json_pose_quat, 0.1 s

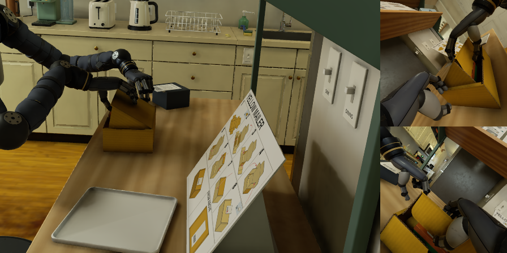R 541 7 971, 48 15 -87, 82 26 50, 57, tips 16 12 125, 21 84 125, 4 83 126, -12 83 122, -28 85 109. L 585 136 940, 28 -39 -88, -51 71 -48, 29, tips 15 -25 124, 23 -70 126, 7 -69 125, -9 -40 66, -22 -39 59. Base. Camera 752 -1356 1425, 1 94 -35, 100 1 5
{"right": {"position": [0.541, 0.007, 0.971], "rotation": [0.155, 0.571, 0.779, 0.208], "gripper": 0.057, "thumb": [0.016, 0.012, 0.125], "index": [0.021, 0.084, 0.125], "middle": [0.004, 0.083, 0.126], "ring": [-0.012, 0.083, 0.122], "little": [-0.028, 0.085, 0.109]}, "left": {"position": [0.585, 0.136, 0.940], "rotation": [0.076, -0.298, 0.922, -0.235], "gripper": 0.029, "thumb": [0.015, -0.025, 0.124], "index": [0.023, -0.070, 0.126], "middle": [0.007, -0.069, 0.125], "ring": [-0.009, -0.040, 0.066], "little": [-0.022, -0.039, 0.059]}, "base": [0.000, 0.000, 0.000]}

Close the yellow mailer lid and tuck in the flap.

{"right": {"position": [0.536, 0.006, 0.962], "rotation": [0.149, 0.574, 0.779, 0.203], "gripper": 0.043, "thumb": [0.014, 0.014, 0.124], "index": [0.020, 0.080, 0.125], "middle": [0.004, 0.082, 0.126], "ring": [-0.013, 0.083, 0.122], "little": [-0.028, 0.084, 0.109]}, "left": {"position": [0.585, 0.136, 0.928], "rotation": [0.071, -0.297, 0.926, -0.221], "gripper": 0.015, "index": [0.023, -0.060, 0.124], "ring": [-0.010, -0.040, 0.066], "little": [-0.021, -0.039, 0.060]}}
